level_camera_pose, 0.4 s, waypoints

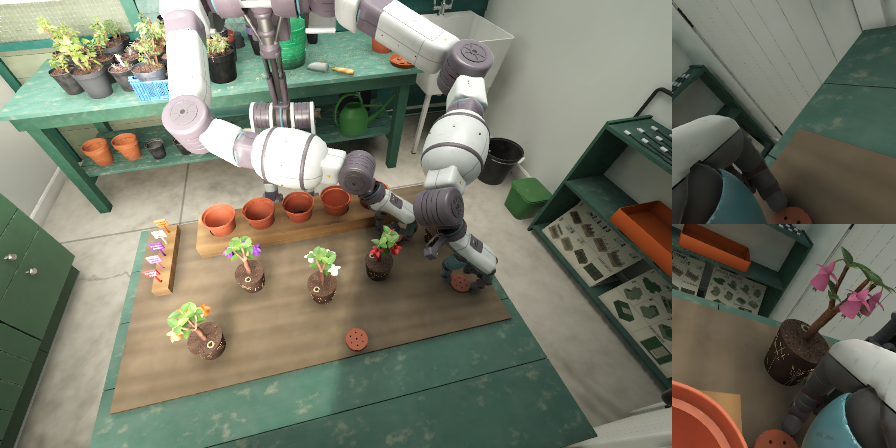R 164 704 555, 0 100 0, 96 0 -29, 31, tips 21 22 154, 22 92 155, 9 54 93. L 321 704 398, 0 100 0, -96 0 29, 29, tips 22 -23 153, 22 -90 154, 9 -54 87. Base. Camera 733, -1 76 64, 100 1 0
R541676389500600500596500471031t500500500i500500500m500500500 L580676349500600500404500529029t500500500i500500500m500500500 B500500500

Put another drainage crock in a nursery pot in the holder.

R541677389500600500596500471013t501511498i501490498m500499495 L580677349500600501404500529014t500490499i501509499m500500494
